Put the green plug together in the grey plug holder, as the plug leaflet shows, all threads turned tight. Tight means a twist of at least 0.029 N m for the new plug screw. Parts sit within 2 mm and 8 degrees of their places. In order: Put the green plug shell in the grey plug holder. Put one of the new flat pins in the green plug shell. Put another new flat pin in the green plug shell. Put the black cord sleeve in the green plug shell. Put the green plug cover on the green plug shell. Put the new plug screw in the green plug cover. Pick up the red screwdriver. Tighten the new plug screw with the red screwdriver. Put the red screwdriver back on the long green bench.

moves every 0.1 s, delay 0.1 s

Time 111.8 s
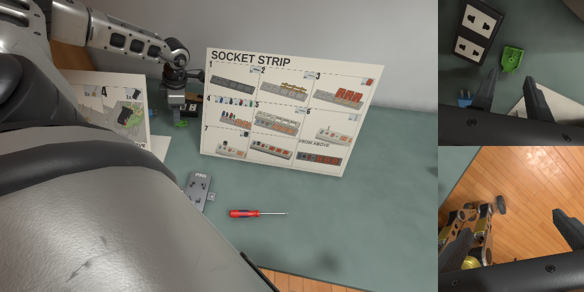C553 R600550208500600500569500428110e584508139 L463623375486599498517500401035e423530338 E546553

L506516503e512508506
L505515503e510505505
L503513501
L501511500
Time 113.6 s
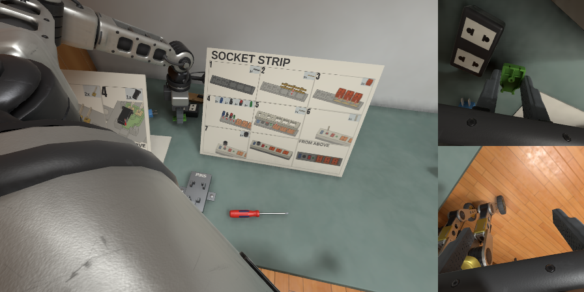C553 R600550208500600500569500428110e584508139 L465624376486599498516500401028e425532339 E546553

hold
hold
L495495496500491500500
L490489491500480499500
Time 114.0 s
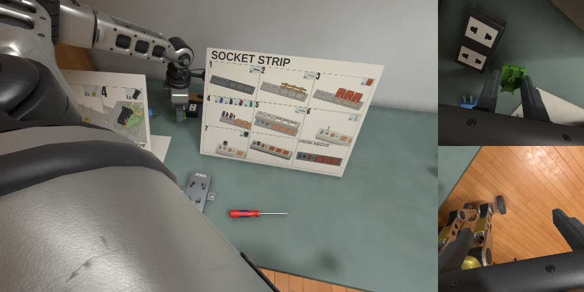C553 R600550208500600500569500428110e584508139 L465623376486599497517500401028e424531339 E546553

L493481482501470498500
L500475474501463498500
L510473467500461499500
L518475462499461500500
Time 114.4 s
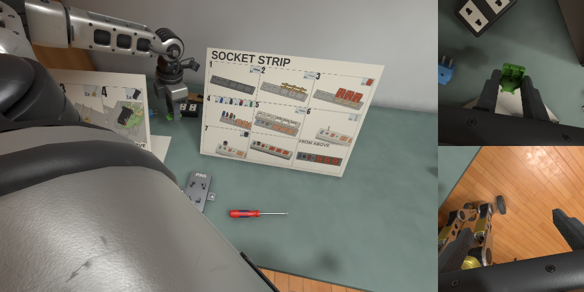C553 R600550208500600500569500428110e584508139 L464614367491599493560500420028e416530333 E546553

L523481459499463501500
L524487458499466501500
L522493458498474501500
L519498458498482501500
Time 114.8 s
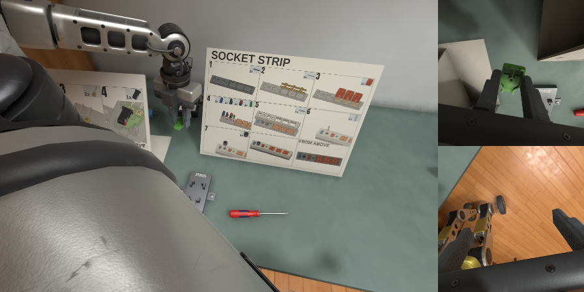C553 R600550208500600500569500428110e584508139 L473606349495599489592500460028e412530330 E546553

L516503456498488500500
L513507454498492499500
L511513454498495499500
L511519456499497500500
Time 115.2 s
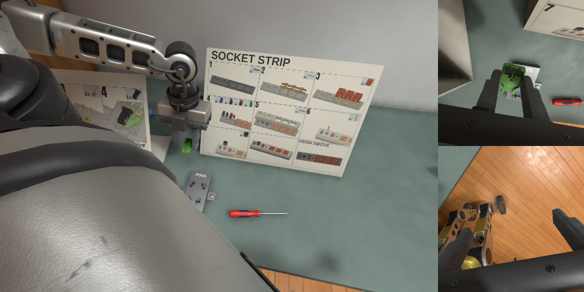C553 R600550208500600500569500428110e584508139 L479608330497599486597499475028e413530331 E546553

L510523459500497500500e519504516
L508524463501497500500e523504516
L506520472
L503515480
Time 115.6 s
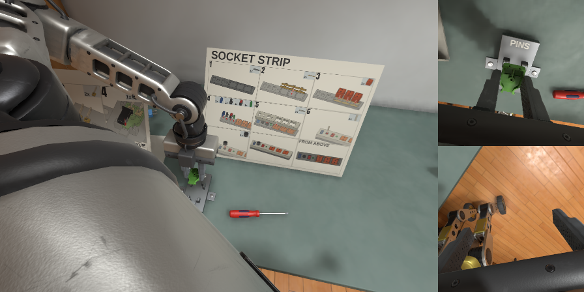C553 R600550208500600500569500428110e584508139 L483618313497599486598500479028e420531336 E546553

L501508490
hold
hold
hold
hold
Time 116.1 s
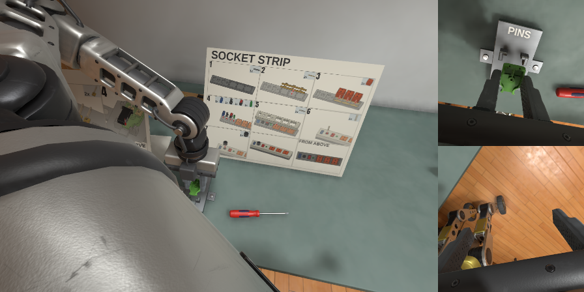C553 R600550208500600500569500428110e584508139 L483621310498599486598499479028e425533339 E546553

L499507500501500501500
L499513500e506508502
L499514500
L499511501
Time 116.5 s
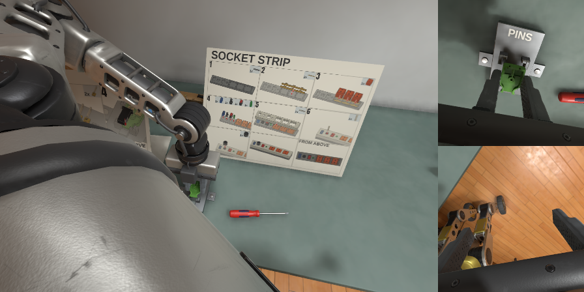C553 R600550208500600500569500428110e584508139 L483624310497599487598501479028e426535340 E546553

L500509500
L500508500
L500505500
hold
